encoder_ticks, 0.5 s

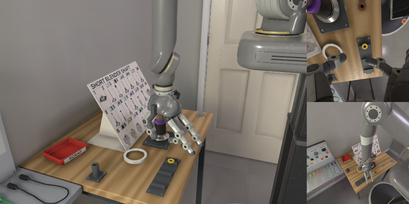R joints -35 51 -6 129 -87 -6 -43, 377 174 878, 0 0 -100, -96 27 0, 49, tips 0 -43 169, 30 124 157, 0 29 160, -30 125 157. Torso joints 948. Base. Camera 142 885 1326, 33 -86 -38, -94 -35 -1
1646,2629,1976,3521,1059,1985,1555,49,0,-43,169,30,124,157,0,29,160,-30,125,157,948,0,0,2048

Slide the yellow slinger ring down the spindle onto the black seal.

1477,2738,1851,3515,1400,1825,1311,33,0,-34,160,30,124,157,0,25,160,-30,124,157,948,0,0,2048
